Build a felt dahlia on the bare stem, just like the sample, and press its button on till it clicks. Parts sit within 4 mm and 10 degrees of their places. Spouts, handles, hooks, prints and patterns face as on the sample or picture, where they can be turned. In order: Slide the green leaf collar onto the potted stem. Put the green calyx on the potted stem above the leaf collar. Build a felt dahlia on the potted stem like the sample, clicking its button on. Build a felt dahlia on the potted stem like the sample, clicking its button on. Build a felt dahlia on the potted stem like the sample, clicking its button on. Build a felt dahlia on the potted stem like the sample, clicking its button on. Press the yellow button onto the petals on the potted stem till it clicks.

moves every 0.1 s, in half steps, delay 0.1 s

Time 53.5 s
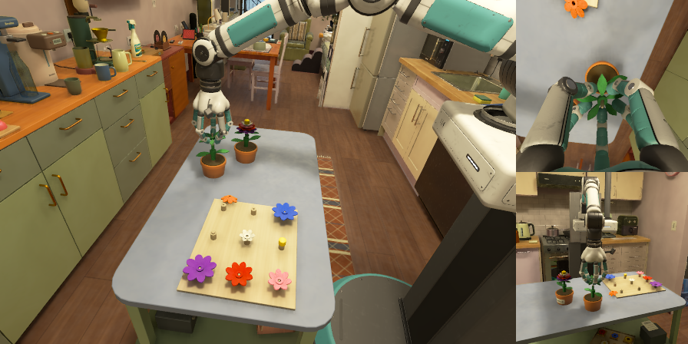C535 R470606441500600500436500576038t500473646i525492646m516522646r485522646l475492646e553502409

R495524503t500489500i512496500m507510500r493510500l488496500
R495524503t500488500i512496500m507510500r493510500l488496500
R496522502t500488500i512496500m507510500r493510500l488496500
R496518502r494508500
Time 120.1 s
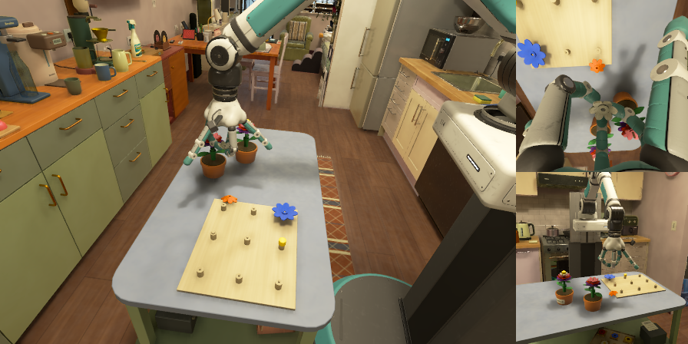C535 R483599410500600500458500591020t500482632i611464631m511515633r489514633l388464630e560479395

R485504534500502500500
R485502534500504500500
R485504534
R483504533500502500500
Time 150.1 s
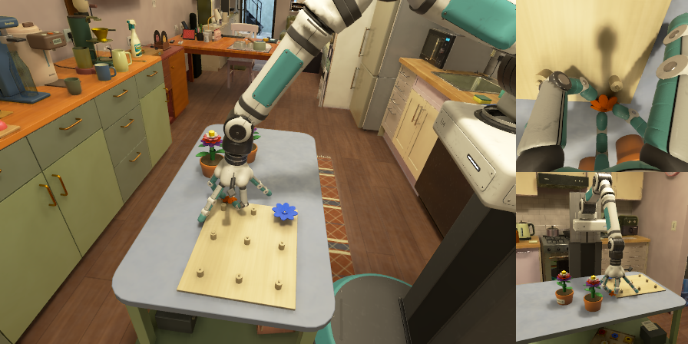C535 R487637402491599505442491581032t500476632i613463629m514520632r486519631l387463629e551495391

Rr499502502
hold
Rt500502500m500499501r500501502
Rt500505500m498497501r503497501
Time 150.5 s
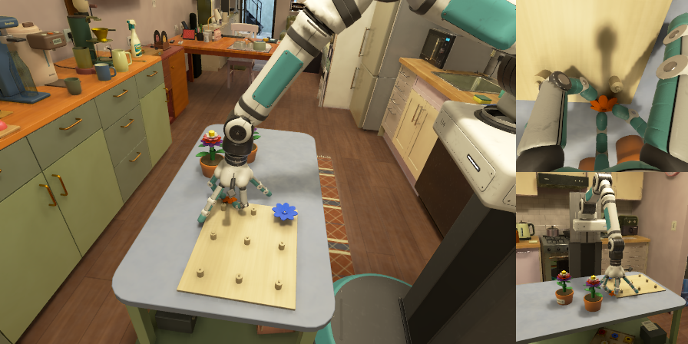C535 R487637402491599505442491581032t500476632i613463629m514520632r486519632l387463629e551495391

Rt500508500m496494501r505494501
Rt500510500m494491501r507492501
Rt500509500m493491500r504496501
Rt500501498m499500499r501500499
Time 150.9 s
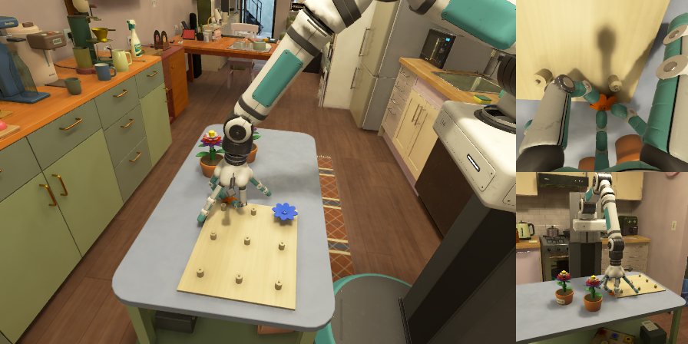C535 R487637402491599505442490581020t500482634i613463629m511515633r490514633l387463629e551495391

Rt500501496i496501503m501501498r500501498l502501502
Ri494502505l503501503
Rt500505498i494502505m499497500r503496499l504501504
Rt500506499i495501504m498497501l504501504
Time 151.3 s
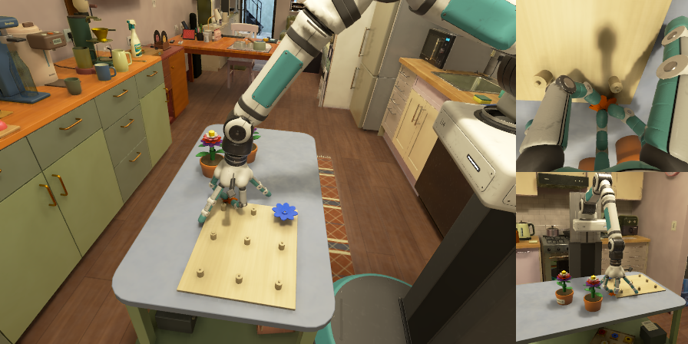C535 R487637402491599505441491581018t500483631i609465632m510514630r490514630l389464631e551496391

Ri495502504l504501504
Rt500506497i494502504m498496499r503495499l504501503
Rt500504498i495502504m499496500r500500502l502501502
hold
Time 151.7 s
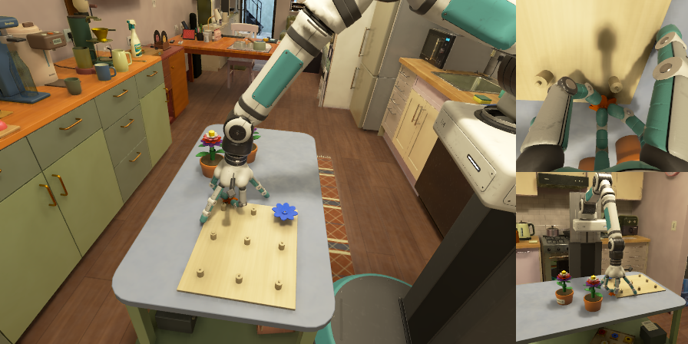C535 R487637402491599505441491581013t500485633i603467637m509514631r493510630l394465636e551495391

Ri500500501l501501501
Ri501500499l499500499
Rt500504497r500500501
Ri502499498l499500499
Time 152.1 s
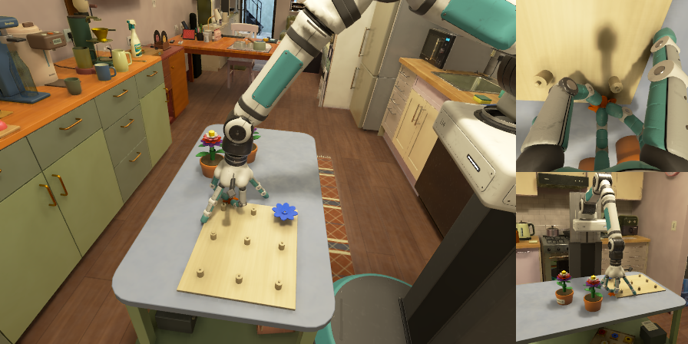C535 R487637402491599505441491581010t500486633i602467638m508510631r493510630l395466636e551496391

Ri501499499m499500500l501500501
hold
R500506503501500498500i499500501l502500502
R500500503t500503498i498501501l500500499
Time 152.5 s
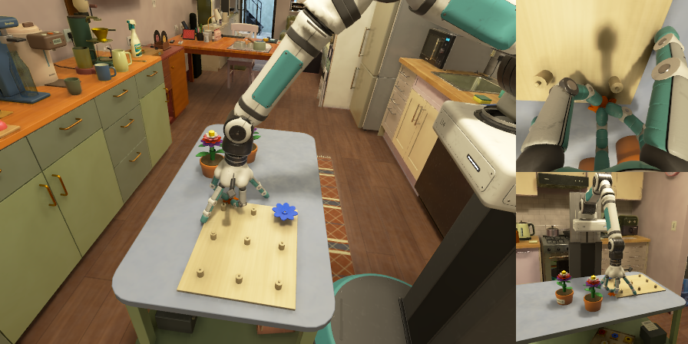C535 R487637402491599505441491581010t500487632i603466637m508511631r493510629l394466635e551496391

R500494503501500498500i497501502r500500501l500500499
R500488503501500498500t500503498i495502503m499499499r501499501l502501501
R499482502504500498500i495502503m499498499l506502504
R497480500m500499500r500500501
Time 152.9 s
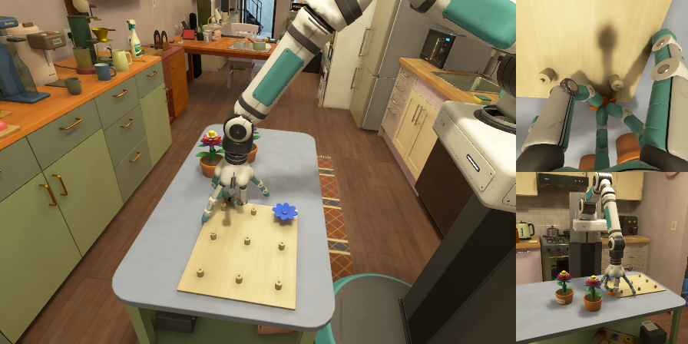C535 R488635403492599507441490580008t500489631i599468639m508511631r493509631l396466636e552493390

R497482500503500500500l506502504
R497484503504500498500m499500500
R497490503t500499502i516495488m500501501r500501501l486495489
R496494502t500498502m500500501
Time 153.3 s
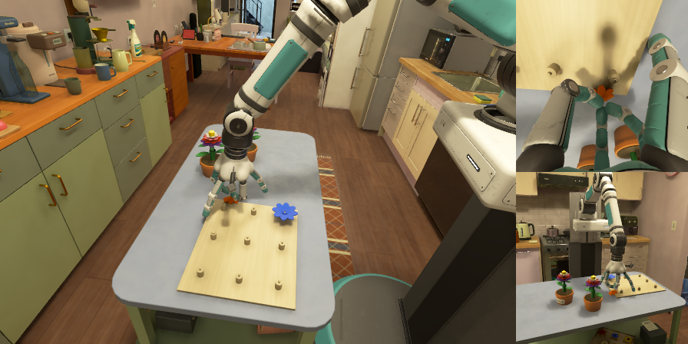C535 R488630402493599510441488580007t500490630i597469641m508510631r493509631l402468640e553490389

Rt500500501i512496491m499500500r501500500l489496491
R499502502t500502499i498500502m498498499r502498499l502501502
Rt500501501i502499498m499498501r501499501l498500498
Rt500501500i502499498m500499500r500499500l498500498
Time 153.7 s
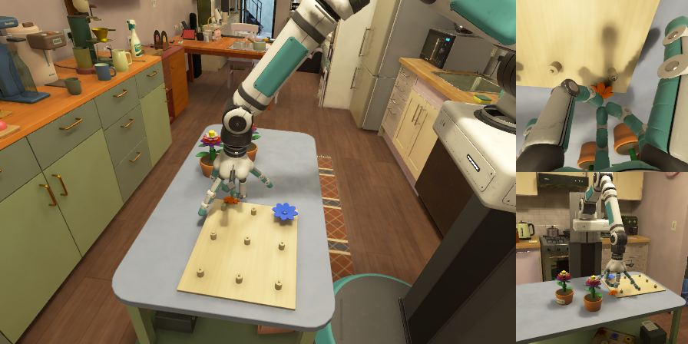C535 R488629402493599510441488580007t500490632i610464631m508510632r493509632l390464631e553490389

Rt500501499i502499498m499500499r500500499l498499498
Rt500497499i501500500m501502499r499502499
Rt500490501i501500500m504507501r495508501l499500500
Rt500486501i501500499m507510501r493511501l499500499
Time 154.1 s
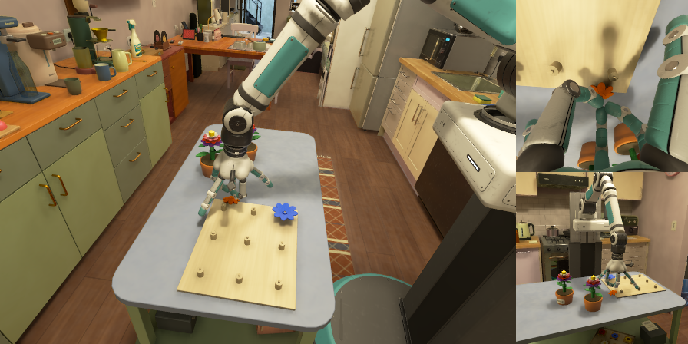C535 R488629402493599510441488580008t500489631i612464630m508510632r493509631l389464630e553490389

Rt500488501l499500499
Ri501500499
Ri502499498
Ri502499498
